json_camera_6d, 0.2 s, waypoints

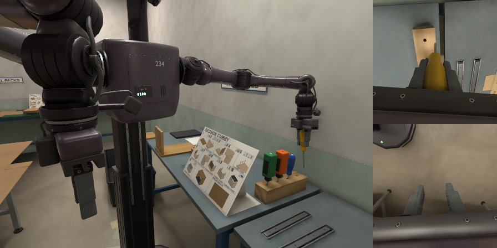R -159 121 297, 0 97 24, 62 19 -76, 36. L 556 93 905, 3 99 11, 28 10 -96, 27. Base. Camera 556, 0 -97 -24
{"right": {"position": [-0.159, 0.121, 0.297], "rotation": [0.784, -0.154, 0.601, 0.621, 0.189, -0.761], "gripper": 0.036}, "left": {"position": [0.556, 0.093, 0.905], "rotation": [0.961, -0.060, 0.271, 0.276, 0.099, -0.956], "gripper": 0.027}, "base": [0.000, 0.000, 0.000]}

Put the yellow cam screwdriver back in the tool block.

{"right": {"position": [-0.159, 0.121, 0.297], "rotation": [0.784, -0.155, 0.601, 0.621, 0.189, -0.761], "gripper": 0.036}, "left": {"position": [0.556, 0.109, 0.913], "rotation": [0.933, -0.044, 0.357, 0.359, 0.163, -0.919], "gripper": 0.000}, "base": [0.000, 0.000, 0.000]}
